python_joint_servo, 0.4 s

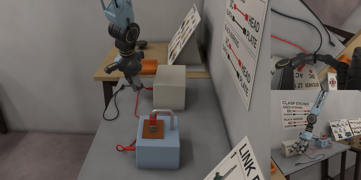R joints -2 50 26 114 -16 7 -74, 629 328 59, 11 36 -93, -32 90 31, 4, tips 0 -17 158, 30 122 160, 0 10 160, -30 126 155. Torso joints 579. Camera 502 -650 547, 13 88 -46, 99 -17 -5
arm.servo_j([-0.029, 0.869, 0.460, 1.992, -0.285, 0.118, -1.296])
arm.gripper.move(0.004)
arm.move_thumb(0.000, -0.017, 0.158)
arm.move_index(0.030, 0.122, 0.160)
arm.move_middle(0.000, 0.010, 0.160)
arm.move_ring(-0.030, 0.126, 0.155)
torso.move(0.579)

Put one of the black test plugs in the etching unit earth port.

arm.servo_j([0.161, 0.921, 0.579, 2.063, -0.211, 0.000, -1.232])
arm.gripper.move(0.000)
arm.move_thumb(0.000, -0.014, 0.156)
arm.move_index(0.030, 0.124, 0.158)
arm.move_middle(0.000, 0.005, 0.157)
arm.move_ring(-0.030, 0.126, 0.156)
